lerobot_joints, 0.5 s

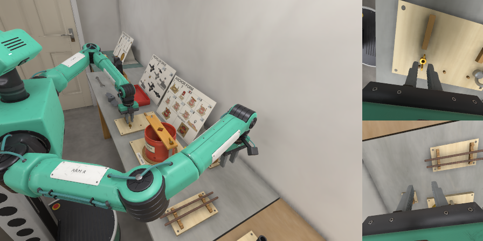R joints 104 41 -93 62 -84 99 -75, 729 -387 235, 1 0 -100, -99 -10 -1, 39. L joints 109 52 -120 124 -88 72 -12, 468 232 58, -1 0 -100, 99 17 -1, 20. Torso joints 568. Base. Camera 322 -752 768, 37 72 -58, 91 -40 8
{"right_j1.pos": 103.7, "right_j2.pos": 41.4, "right_j3.pos": -93.4, "right_j4.pos": 62.2, "right_j5.pos": -83.7, "right_j6.pos": 99.0, "right_j7.pos": -74.9, "right_grip.pos": 35, "left_j1.pos": 109.3, "left_j2.pos": 51.6, "left_j3.pos": -119.8, "left_j4.pos": 124.0, "left_j5.pos": -87.7, "left_j6.pos": 71.5, "left_j7.pos": -11.6, "left_grip.pos": 18, "t1.pos": 567.8, "forward.pos": 0.0, "left.pos": 0.0, "turn_left.pos": 0.0}

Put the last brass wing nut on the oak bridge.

{"right_j1.pos": 103.7, "right_j2.pos": 41.5, "right_j3.pos": -93.4, "right_j4.pos": 62.3, "right_j5.pos": -83.8, "right_j6.pos": 99.0, "right_j7.pos": -74.9, "right_grip.pos": 35, "left_j1.pos": 107.2, "left_j2.pos": 51.0, "left_j3.pos": -121.0, "left_j4.pos": 123.4, "left_j5.pos": -90.3, "left_j6.pos": 69.6, "left_j7.pos": -10.9, "left_grip.pos": 18, "t1.pos": 568.0, "forward.pos": -0.1, "left.pos": 0.0, "turn_left.pos": 0.0}
